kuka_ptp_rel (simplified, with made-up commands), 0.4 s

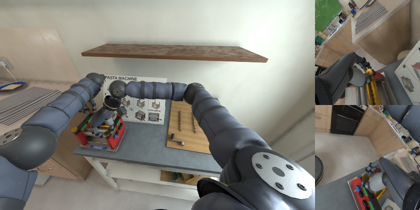R joints 84 33 -81 98 100 -62 -24, 503 -16 139, 0 0 -100, 9 100 0, 17, tips 15 29 124, 24 60 125, 6 62 125, -10 40 64, -21 39 58. L joints 90 -14 -84 25 48 -94 92, 711 23 140, 0 0 -100, -57 -82 0, 16, tips 15 -31 124, 24 -62 125, 6 -61 125, -10 -40 63, -21 -40 57. Torso joints 685. Base. Head -33 39. Camera 122 -48 548, 65 -43 -63, -55 -84 0

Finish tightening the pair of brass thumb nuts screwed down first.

R: PTP_REL {A1 4.36, A2 2.50, A3 -5.45, A4 7.65, A5 -12.80, A6 6.11, A7 27.78}
R: GRIP(1.3)
R: SET_thumb({thumb_x 0.4, thumb_y 2.1, thumb_z -1.3})
R: SET_index({index_x 0.0, index_y -2.1, index_z -0.8})
R: SET_middle({middle_x 0.3, middle_y -1.9, middle_z -0.8})
R: SET_ring({ring_x 0.1, ring_y -0.1, ring_z -4.3})
R: SET_little({little_x 1.0, little_y 1.0, little_z -3.3})
L: PTP_REL {A1 -0.61, A2 11.59, A3 -0.41, A4 21.20, A5 1.06, A6 4.46, A7 -7.99}
L: GRIP(1.2)
L: SET_ring({ring_x 0.1, ring_y 0.0, ring_z -2.8})
L: SET_little({little_x -0.5, little_y 0.1, little_z -2.3})
SET_torso({t1 -3.2})
